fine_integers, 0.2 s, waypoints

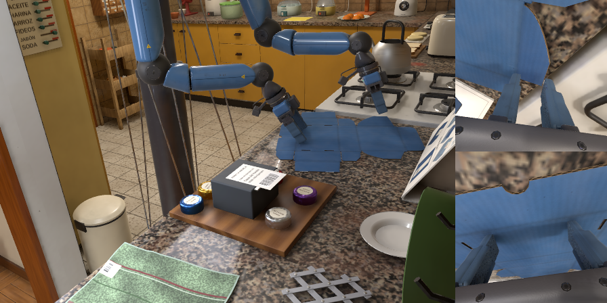R 426 24 20, 50 20 -84, -37 93 0, 94. L 614 235 51, 39 -6 -92, -35 92 -21, 30. Base. Camera 921 -1085 542, -52 74 -43, 83 55 -8
42555,2386,2021,-4909,25342,1425,9372,61361,23523,5080,-5455,26966,-1931,2991,0,0,0

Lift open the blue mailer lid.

42647,2355,1123,-4749,25511,1414,9400,60989,24939,4999,-6045,26063,-5897,2991,11,14,4
